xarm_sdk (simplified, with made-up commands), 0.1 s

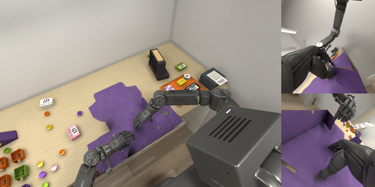R 463 -58 13, 1 3 -100, -2 100 3, 81, tips 13 -10 103, 18 89 104, 3 91 105, -11 90 102, -24 88 86. L 395 71 83, 5 -67 -74, -5 74 -67, 36, tips 12 -15 105, 18 -63 105, 3 -63 105, -10 -64 102, -23 -65 92. Base. Camera 102 182 865, 53 -32 -79, -54 -84 -2
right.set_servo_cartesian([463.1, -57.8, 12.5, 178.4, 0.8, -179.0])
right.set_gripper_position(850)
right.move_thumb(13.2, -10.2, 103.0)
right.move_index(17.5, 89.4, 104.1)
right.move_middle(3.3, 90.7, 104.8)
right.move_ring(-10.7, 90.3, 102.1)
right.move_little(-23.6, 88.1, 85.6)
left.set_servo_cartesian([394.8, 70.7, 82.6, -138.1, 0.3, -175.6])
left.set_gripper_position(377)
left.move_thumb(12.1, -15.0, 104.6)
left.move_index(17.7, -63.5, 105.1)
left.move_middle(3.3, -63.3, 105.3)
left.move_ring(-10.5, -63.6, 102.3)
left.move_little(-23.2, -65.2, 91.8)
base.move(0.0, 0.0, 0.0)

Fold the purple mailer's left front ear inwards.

right.set_servo_cartesian([461.4, -60.0, 3.2, 179.7, 0.2, -178.7])
right.set_gripper_position(756)
right.move_thumb(13.2, -3.5, 104.2)
right.move_index(17.6, 89.4, 104.2)
right.move_middle(5.4, 73.7, 106.9)
right.move_ring(-10.6, 90.0, 102.1)
right.move_little(-23.5, 87.8, 85.3)
left.set_servo_cartesian([375.4, 53.2, 77.5, -138.0, 0.3, -175.6])
left.set_gripper_position(358)
left.move_thumb(12.2, -16.3, 104.6)
left.move_middle(3.4, -62.4, 105.3)
left.move_ring(-10.4, -63.1, 102.3)
left.move_little(-23.2, -64.8, 91.8)
base.move(-0.1, 0.0, 0.0)
